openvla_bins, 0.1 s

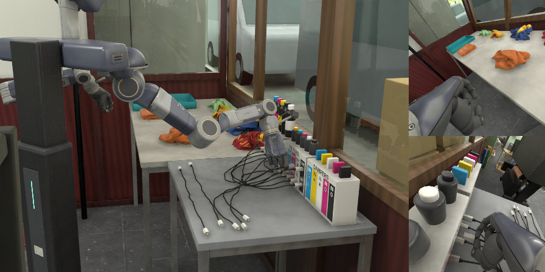R 301 125 1762, 26 89 38, 2 39 -92, 0, tips 17 38 106, 20 52 108, 6 45 62, -10 44 56, -22 42 51. L -437 -106 2173, 25 94 23, -16 27 -95, 7, tips 18 -31 106, 18 -63 108, 7 -44 74, -10 -40 66, -21 -40 59. Base. Camera 692, 0 -96 -28

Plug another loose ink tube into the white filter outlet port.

130 128 128 128 128 128 1 128 128 128 128 129 129 128 128 128 128 128 128 128 128 128 128 128 128 128 128 128 18 128 128 128 128 128 128 128 128 128 128 128 128 128 128 128 128 128 128
